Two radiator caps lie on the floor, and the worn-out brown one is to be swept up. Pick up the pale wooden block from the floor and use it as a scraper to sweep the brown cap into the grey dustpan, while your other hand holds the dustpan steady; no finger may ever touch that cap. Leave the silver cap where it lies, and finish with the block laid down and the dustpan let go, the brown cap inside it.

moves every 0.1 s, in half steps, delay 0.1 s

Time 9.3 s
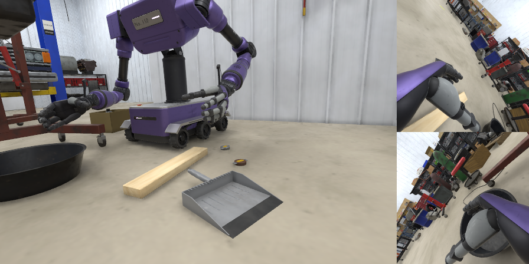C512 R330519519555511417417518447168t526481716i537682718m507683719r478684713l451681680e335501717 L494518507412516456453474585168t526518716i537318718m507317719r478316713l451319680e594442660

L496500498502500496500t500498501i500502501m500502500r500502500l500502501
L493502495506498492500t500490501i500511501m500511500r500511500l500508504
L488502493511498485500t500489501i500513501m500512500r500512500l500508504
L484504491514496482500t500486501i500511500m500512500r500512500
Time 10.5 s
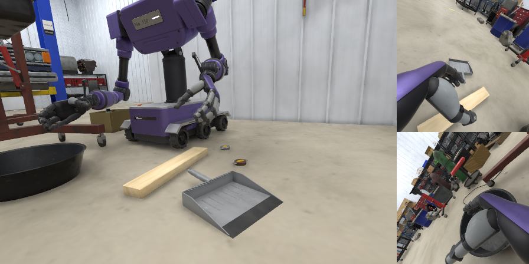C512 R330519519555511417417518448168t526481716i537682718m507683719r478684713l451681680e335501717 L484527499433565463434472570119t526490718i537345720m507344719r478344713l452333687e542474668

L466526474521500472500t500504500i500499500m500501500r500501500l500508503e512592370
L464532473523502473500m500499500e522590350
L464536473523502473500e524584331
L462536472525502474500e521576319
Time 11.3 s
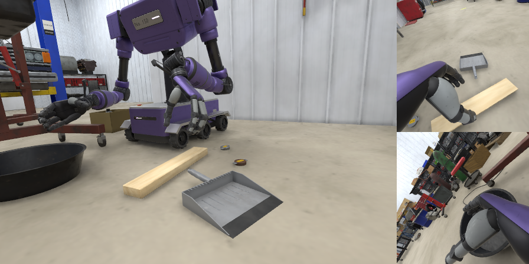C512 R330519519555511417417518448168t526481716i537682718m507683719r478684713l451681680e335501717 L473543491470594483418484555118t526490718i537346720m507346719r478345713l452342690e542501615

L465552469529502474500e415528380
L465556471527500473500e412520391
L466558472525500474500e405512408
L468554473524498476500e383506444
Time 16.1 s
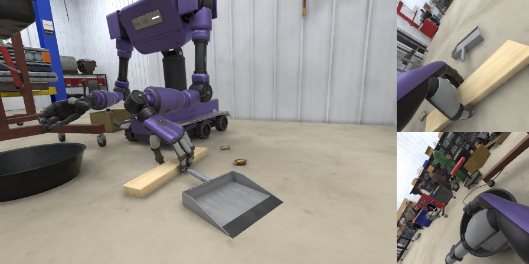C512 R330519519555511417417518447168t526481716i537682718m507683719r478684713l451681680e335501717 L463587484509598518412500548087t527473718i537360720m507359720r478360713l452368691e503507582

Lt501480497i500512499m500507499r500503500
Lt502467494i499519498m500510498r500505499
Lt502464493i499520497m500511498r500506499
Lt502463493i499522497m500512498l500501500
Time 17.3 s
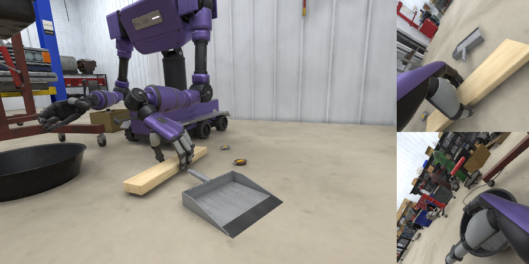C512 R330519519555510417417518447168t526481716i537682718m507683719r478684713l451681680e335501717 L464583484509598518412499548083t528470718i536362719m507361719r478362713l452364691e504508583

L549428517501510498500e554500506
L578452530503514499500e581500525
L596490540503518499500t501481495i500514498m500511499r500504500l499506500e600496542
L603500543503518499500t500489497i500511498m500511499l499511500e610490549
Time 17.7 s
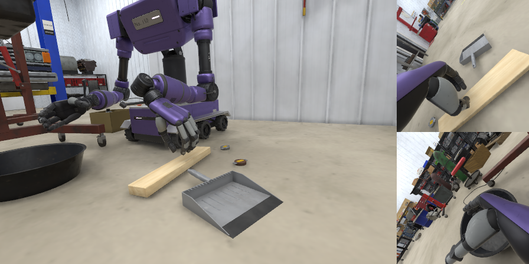C512 R330519519555510417417518447168t526481716i537682718m507683719r478684713l451681680e335501717 L473568487510598516416500554033t529436711i536382717m507372717r478366712l452364691e516507587

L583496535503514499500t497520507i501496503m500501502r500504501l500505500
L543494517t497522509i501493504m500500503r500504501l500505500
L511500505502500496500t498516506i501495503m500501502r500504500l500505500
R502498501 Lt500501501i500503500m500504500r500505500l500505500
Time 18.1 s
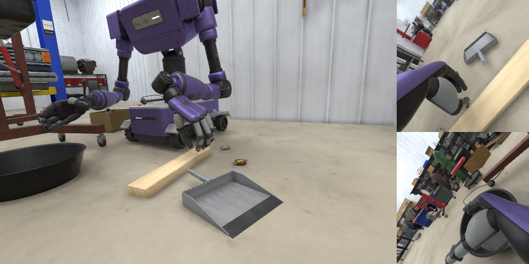C512 R330519519555511417417518447168t526481716i537682718m507683719r478684713l451681680e335501717 L490567494510598515422498563042t526448717i537383719m507378719r478371713l452373691e535505597

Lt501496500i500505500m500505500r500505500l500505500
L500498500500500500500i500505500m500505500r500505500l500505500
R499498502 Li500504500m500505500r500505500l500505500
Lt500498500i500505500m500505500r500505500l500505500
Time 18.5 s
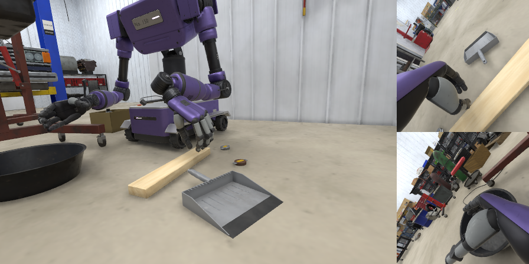C512 R330519519555511417417518447168t526481716i537682718m507683719r478684713l451681680e335501717 L490567494511598515422499563032t526445717i537389719m507385719r478378713l452380691e535505596

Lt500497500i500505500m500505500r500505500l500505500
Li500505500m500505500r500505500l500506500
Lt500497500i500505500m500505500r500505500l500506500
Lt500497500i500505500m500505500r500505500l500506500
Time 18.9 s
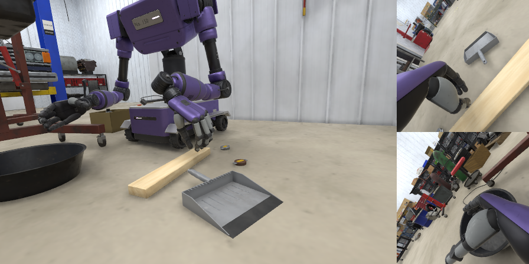C512 R330519519555511417417518447168t526481716i537682718m507683719r478684713l451681680e335501717 L490567494511598515422499563023t527442717i537395719m507391719r478384713l452387691e535505596

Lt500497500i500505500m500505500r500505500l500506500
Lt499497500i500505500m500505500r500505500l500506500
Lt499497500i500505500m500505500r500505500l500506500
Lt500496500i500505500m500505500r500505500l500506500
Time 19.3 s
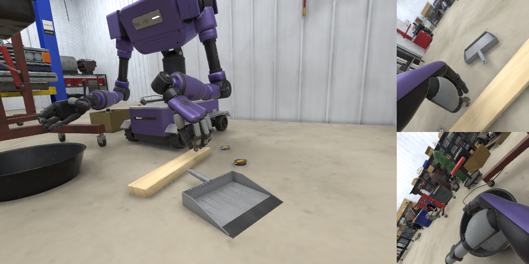C512 R330519519555511417417518447168t526481716i537682718m507683719r478684713l451681680e335501717 L490567494511598515422499563013t526439718i537401720m507398719r478391713l451395691e535505596

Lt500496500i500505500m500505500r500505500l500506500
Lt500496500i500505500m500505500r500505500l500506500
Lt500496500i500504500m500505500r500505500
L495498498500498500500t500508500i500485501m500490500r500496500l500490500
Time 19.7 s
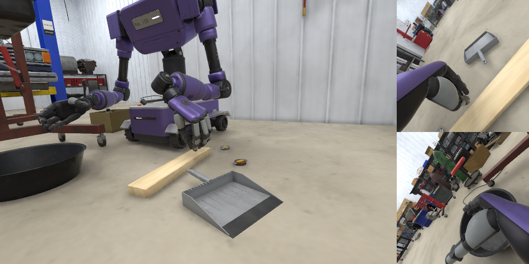C512 R330519519555511417417518447168t526481716i537682718m507683719r478684713l451681680e335501717 L490567494511598515422499563002t526434718i537407720m507404719r478397713l451403691e535505596

L485498494500496500500t500518500i500477500m500480500r500486500l500480500
L466498483500492500500t500525500i500467502m500482499r500482500l500473500
L443498470501486498500t500526500i500480499m500483499r500479500l498475500
L428498464502482496500t500526500i500476499m500481500r500474500l499473500
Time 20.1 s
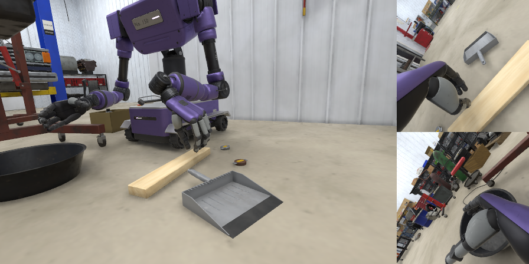C512 R330519519555511417417518447168t526481716i537682718m507683719r478684713l451681680e335501717 L485568491510598516419499559046t526455718i537378721m507386719r478382713l451379692e525507592

L425500462501482498500t500526500i500476498m500472501r500480501l502478500
L436498467501486498500t500523500i500475500m500476501r500479500l503481500e402502459
L457498479500492500500m500479500r500484500e425498478
L476498489499496502500i500494500e458498492
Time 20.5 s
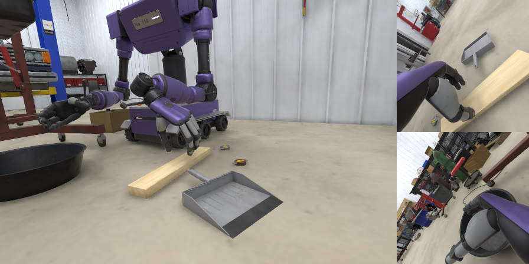C512 R330519519555511417417518448168t526481716i537682718m507683719r478684713l451681680e335501717 L470568484511598519412500548109t526487718i537349720m507355720r478353713l452348692e504507583

L493498497l500496499
L500498500l499495499
hold
R502498501
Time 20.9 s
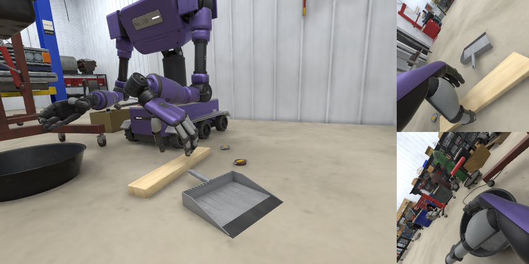C512 R330519519555510417417518447168t526481716i537682718m507683719r478684713l451681680e335501717 L468568483510598519412500547118t526490718i537346720m507346719r478346713l452342691e503507583

hold
hold
L500508500
L500522500
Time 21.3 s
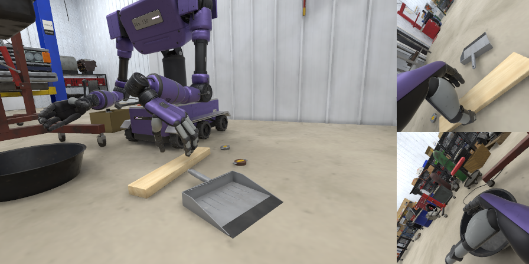C512 R330519519555511417417518447168t526481716i537682718m507683719r478684713l451681680e335501717 L468568483510598518412500547118t526490718i537346720m507346719r478346713l452344691e503507583

L499542502
L500552504
L500548504
L499538502
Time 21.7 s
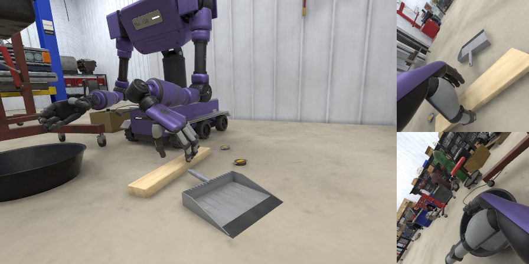C512 R330519519555511417417518447168t526481716i537682718m507683719r478684713l451681680e335501717 L468578484510598520412500547118t526490718i537346720m507346719r478346713l452344691e502507585

L497532501
L499528502e502500495
L500524500e509500489
L503518499e511500485
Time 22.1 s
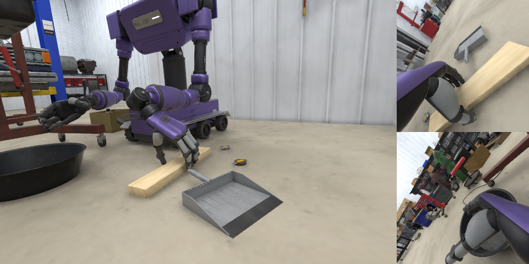C512 R330519519555511417417518447168t526481716i537682718m507683719r478684713l451681680e335501717 L468585484511598519412500547118t526490718i537346720m507346719r478346713l452344691e503507584

L500510500e507500488
hold
hold
Lt500495500i500504500m500504500r500504500l500503500
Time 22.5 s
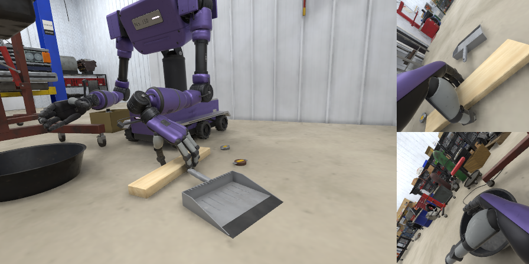C512 R330519519555511417417518447168t526481716i537682718m507683719r478684713l451681680e335501717 L468587484510598518412501547118t526490718i537346720m507346719r478346713l452344691e505507583

Li500505500m500505500
Lt500495500m500505500r500504500l499501499
Lt500496500i500505500m500505500r500505500l498496498
Lt500496500i500505500m500505500l498494498
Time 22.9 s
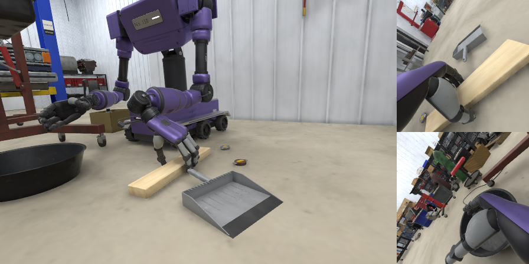C512 R330519519555511417417518447168t526481716i537682718m507683719r478684713l451681680e335501717 L468587484510598518412500547108t526485718i537350719m507351719r478350713l454353694e505507583

Lt500496500i500505500m500505500r500505500
Lt500496500i500505500m500505500r500505500l498489497
Lt500496500i500505500m500505500r500505500
Lt500496500i500505500m500505500r500505500
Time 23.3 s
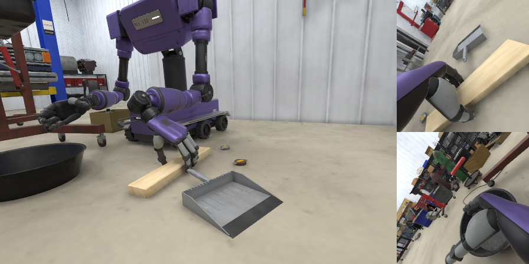C512 R330519519555511417417518447168t526481716i537682718m507683719r478684713l451681680e335501717 L468587484510598518412500547097t527480718i537355719m507358719r478357713l453349693e505507583

Lt500496500i500505500m500505500r500505500
Lt500496500i500505500m500500499r500505500
Lt500496500i500505500m500499500r500501500
L499498502t500496500i500505500
